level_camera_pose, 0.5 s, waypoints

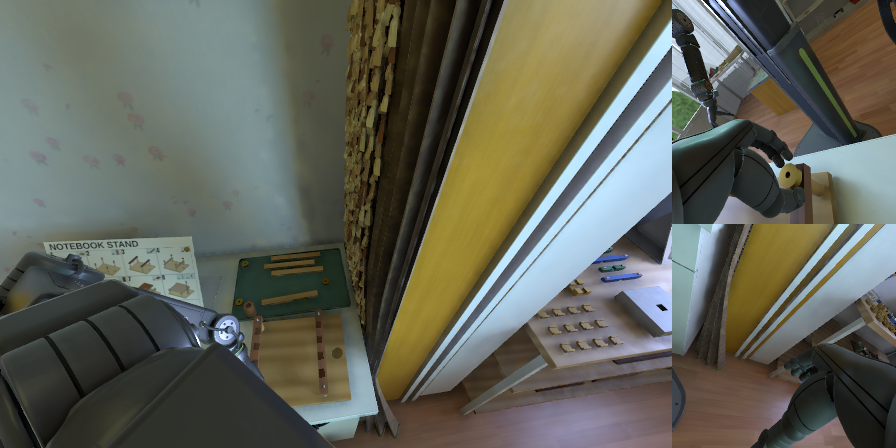R 312 862 -93, -3 100 -9, 31 10 95, 81, tips 13 -10 103, 18 89 104, 3 90 105, -11 90 102, -24 88 86. L -212 756 169, 0 100 -1, -59 1 81, 31, tips 13 -17 104, 20 -61 105, 6 -61 105, -9 -34 52, -18 -33 46. Base. Head 35 45. Camera 1595, 0 70 71, 100 0 0
R578715227497600491531510595081t500500500i500500500m500500500r500500500l500500500 L447689292500600499441501581031t500500500i500500500m500500500r500500500l500500500 B500500500 E500500

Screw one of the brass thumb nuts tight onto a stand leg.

L447689293500600500400500499032t499500500r500500503l500500504 E499500
